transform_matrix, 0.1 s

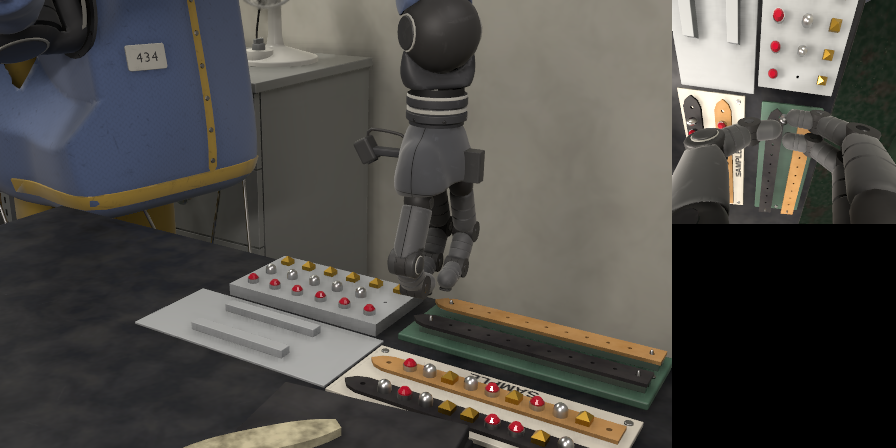R 822 -159 50, 0 0 -100, -26 97 0, 3, tips 0 -15 159, 15 12 161, -15 9 159. Base. Camera 1312 -801 396, -66 68 -32, 72 70 0
matrix: -0.966 -0.259 -0.002 0.822 -0.259 0.966 0.000 -0.159 0.002 0.000 -1.000 0.050; gripper: 0.003; thumb: 0.000 -0.015 0.159; index: 0.015 0.012 0.161; middle: -0.015 0.009 0.159
base: 0.000 0.000 0.000

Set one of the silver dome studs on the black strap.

matrix: -0.983 -0.183 0.002 0.849 -0.183 0.983 -0.006 -0.161 -0.001 -0.006 -1.000 0.048; gripper: 0.000; thumb: 0.000 -0.012 0.157; index: 0.015 0.008 0.159
